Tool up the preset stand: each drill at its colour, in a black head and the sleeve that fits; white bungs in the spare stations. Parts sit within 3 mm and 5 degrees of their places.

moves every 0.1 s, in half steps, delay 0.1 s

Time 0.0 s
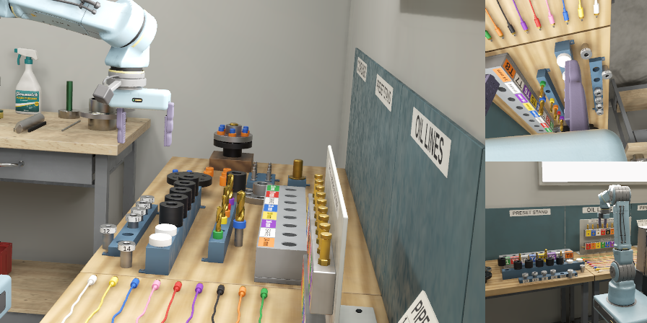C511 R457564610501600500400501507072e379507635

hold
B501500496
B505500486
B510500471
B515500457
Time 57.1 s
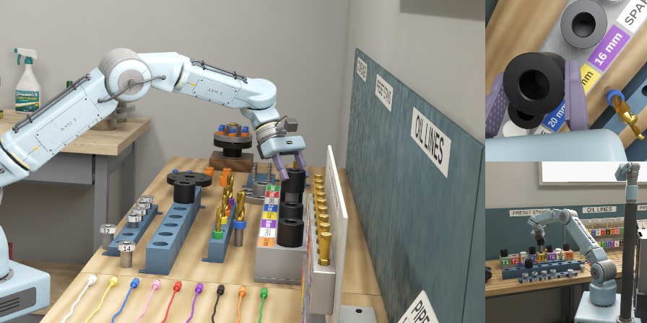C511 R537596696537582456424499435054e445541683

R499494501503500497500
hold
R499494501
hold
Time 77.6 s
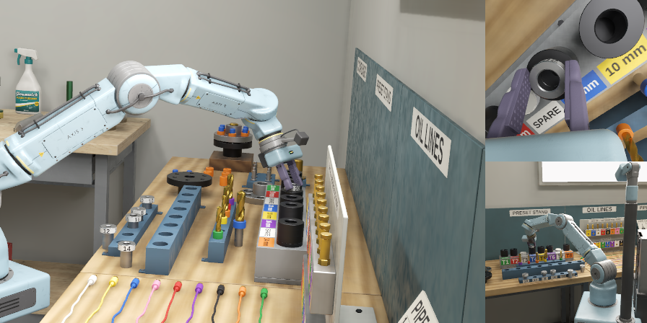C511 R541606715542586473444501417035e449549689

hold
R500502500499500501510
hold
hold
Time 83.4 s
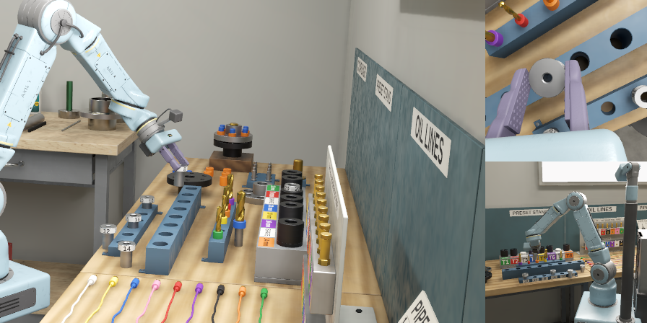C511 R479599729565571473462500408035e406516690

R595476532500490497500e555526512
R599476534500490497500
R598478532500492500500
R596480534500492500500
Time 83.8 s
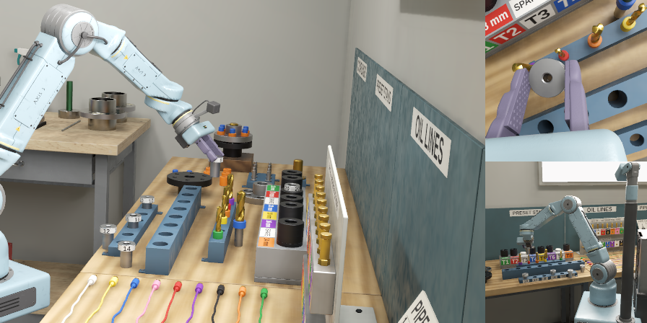C511 R501593736567571477468500405035e419523693

R598482532501492499500
R599484531501492499500
R598488532501492499500
R598490535501490499500
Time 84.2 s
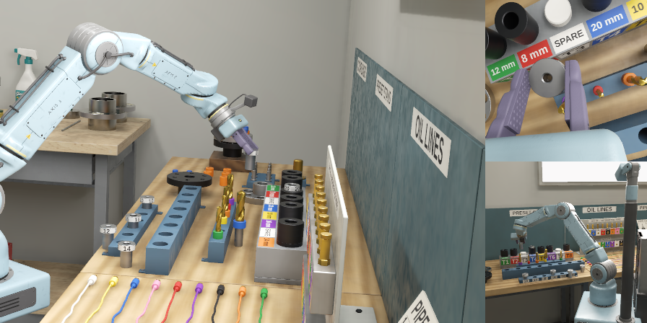C511 R522590742568571481473500404035e432534699

R592498532500490500500
R584508529499492499500
R564516522
R535526514501498499500
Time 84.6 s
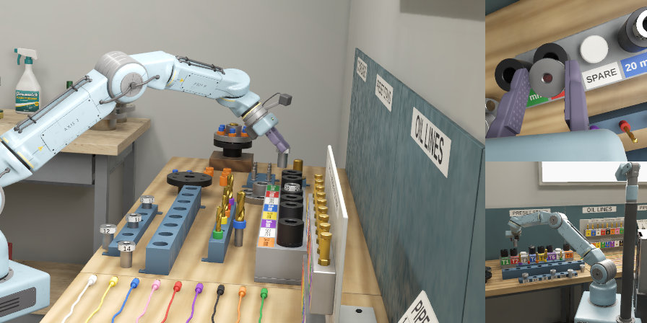C511 R542590749569571485479500402035e444551705

R512520508
hold
hold
hold
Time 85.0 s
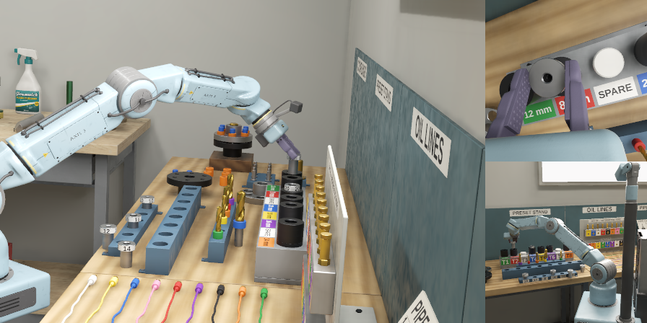C511 R545593750569571486480501402035e445554706

R500502500
R500506500
R500512500
R499516499
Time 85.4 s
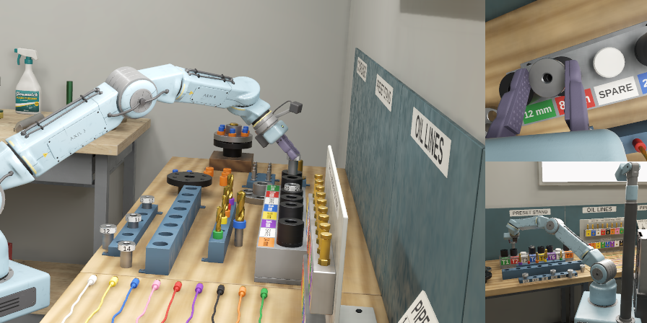C511 R545594750569571486480501402035e446554706

R499522499
R500536500
R500548500e512512495
R500540500
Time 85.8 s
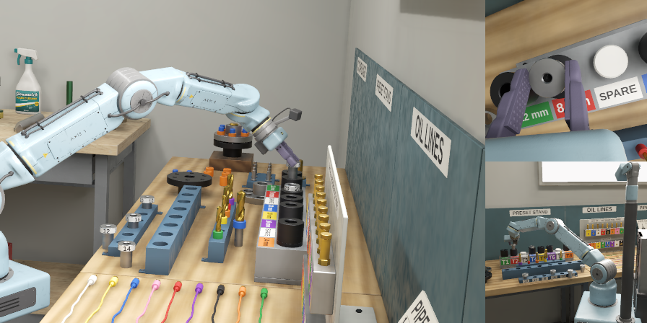C511 R545601750569571486479500402035e447555706

R500520500
R500506500
hold
hold
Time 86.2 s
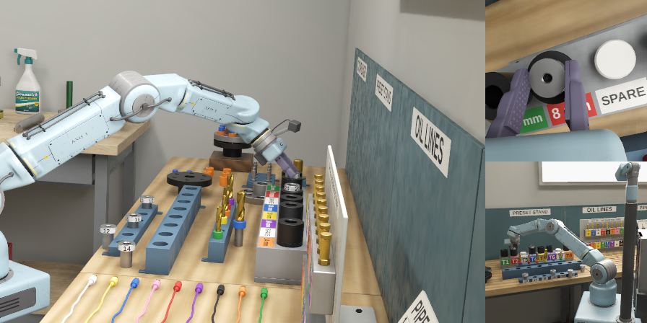C511 R545605750570570486480501402035e447556705

R500502500499500501510
R500502500499500501509
hold
hold
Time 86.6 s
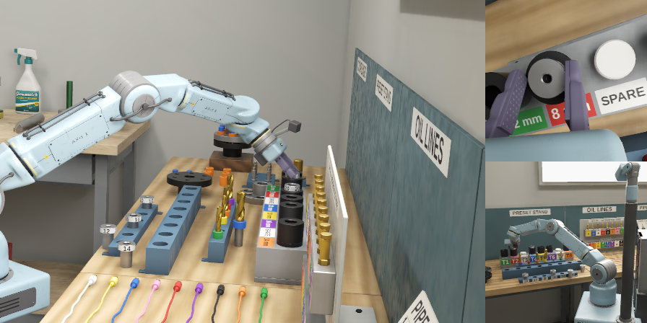C511 R545605750569571486480500402044e447556706

R500498500
R500494497
R496484496
R494474497
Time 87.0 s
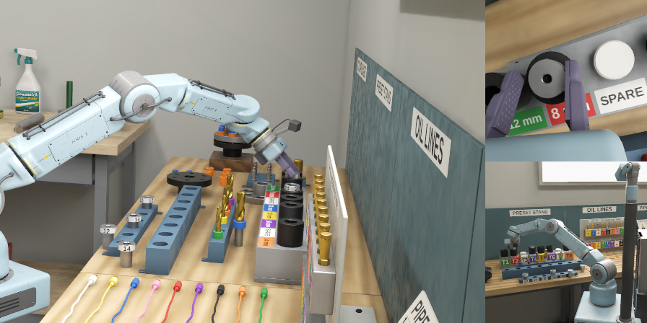C511 R545604749569571486480500402044e447555705

R472472499501504501500
R438480500503510503500
R408486501503514503503
R397498497501516504500
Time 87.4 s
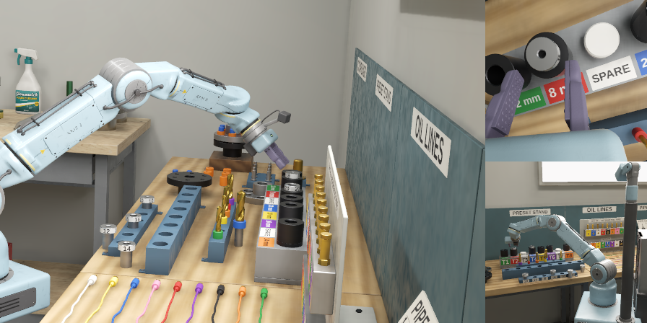C511 R532599749567572483474501404044e439545704

R391506497503518506500
R390508499503520506500
R388510500503518506500
R390514499501518507500e455464495
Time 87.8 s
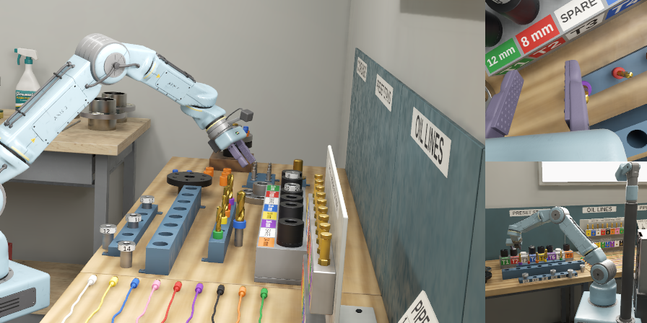C511 R508601749562575476461502408047e427533704

R388516497501518507500
R390518499503518506500
R390518501503518506500
R391522500503518506500
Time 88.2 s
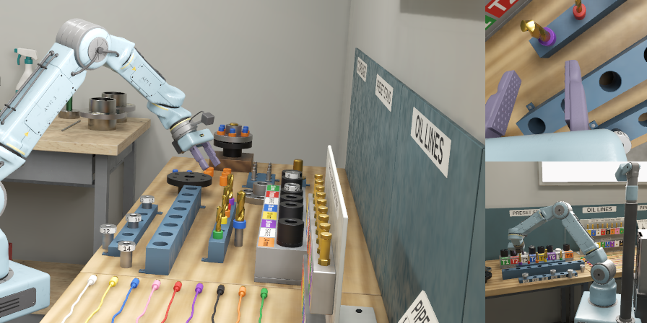C511 R484604749555578470449502414047e417527704

R391526500501518507500
R392528499501518507500
R397538500503518506500
R402550500503516506500
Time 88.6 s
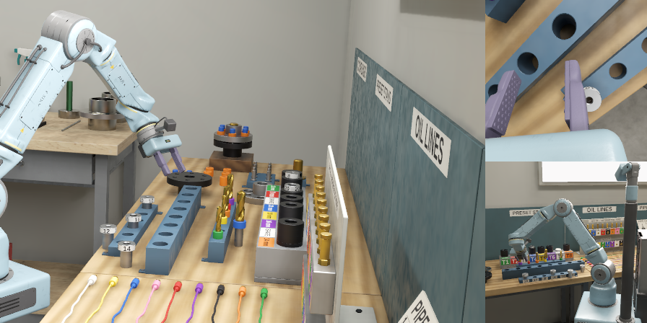C511 R460611749547581464438501421047e409524706

R428554501501512504500
R459550500501508504500
R486536499
R497516500
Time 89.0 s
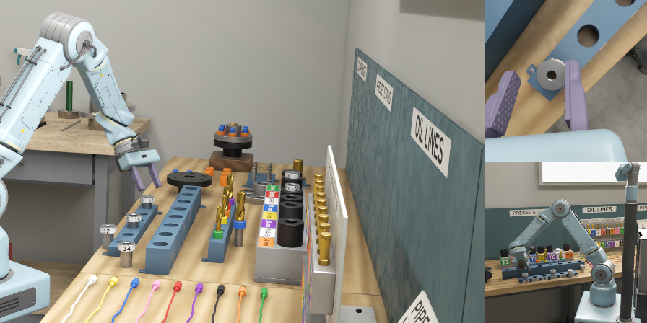C511 R450621749543582462434500425047e409526710

hold
hold
hold
R501506501500500500497
R503514503e513508505
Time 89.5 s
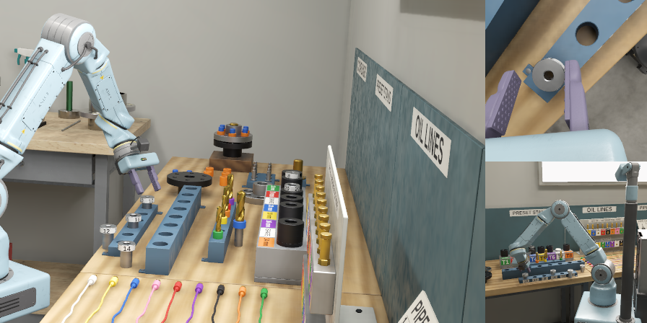C511 R450622749543582462433500425045e410526710

R504520504
R503522503
R501516504
R503510503
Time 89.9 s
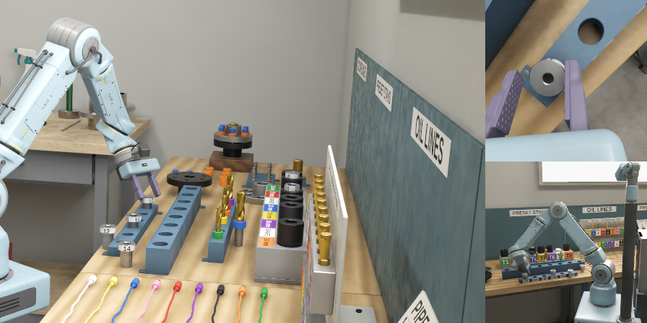C511 R451626750542582462433500425044e412528712

R503504503
hold
hold
R500502500500500500460
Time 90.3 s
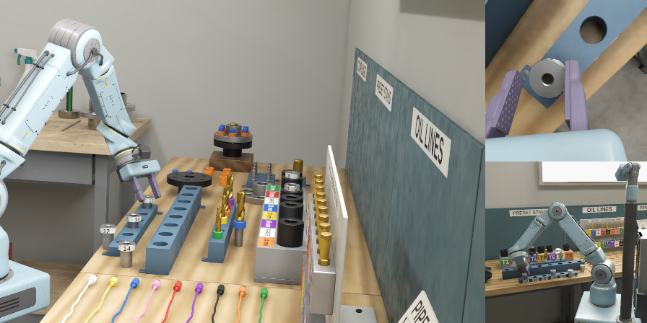C511 R451627750542582462433500425044e413529712

R500500500500500500460
R501500501501500499460
R501500501501500499464
hold
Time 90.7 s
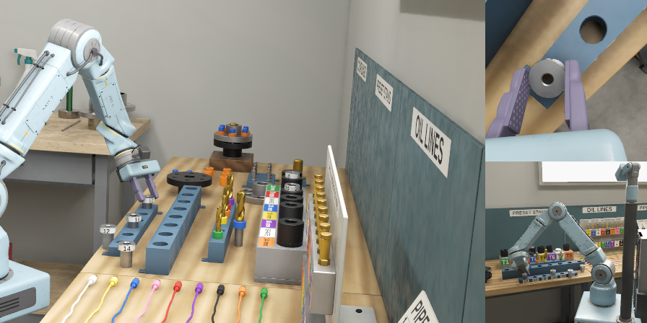C511 R451627750543582462433500425035e413529712

hold
R500496500
R500480500
R500458500
R503430500
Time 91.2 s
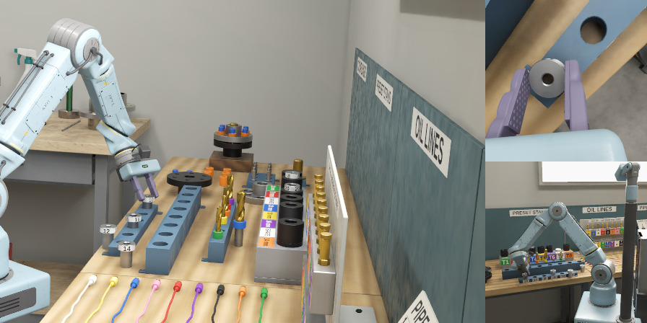C511 R451624750543582463434501425035e411527711

R507412496
R528414483
R554426467
R574444456
